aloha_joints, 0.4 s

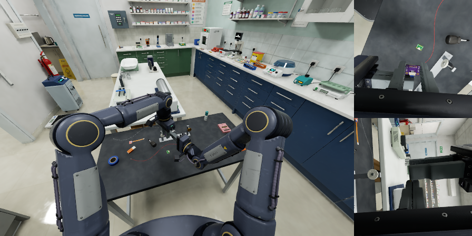R joints -1 40 7 127 151 65 -105, 525 -18 1036, 80 60 0, -1 0 100, 0. L joints -20 43 15 72 -28 79 -13, 513 12 1045, 0 -1 -100, 80 60 0, 25. Torso joints 516. Base. Camera 58 -8 1540, 77 -7 -64, -9 -100 0
[-0.347, 0.746, 0.267, 1.253, -0.481, 1.374, -0.220, 0.22, -0.025, 0.705, 0.122, 2.220, 2.629, 1.138, -1.824, 0.00, 0.516, 0.000, 0.000, 0.000]

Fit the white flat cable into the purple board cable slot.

[-0.347, 0.746, 0.267, 1.253, -0.480, 1.370, -0.220, 0.00, -0.035, 0.708, 0.127, 2.226, 2.641, 1.144, -1.833, 0.00, 0.516, 0.000, 0.000, 0.000]
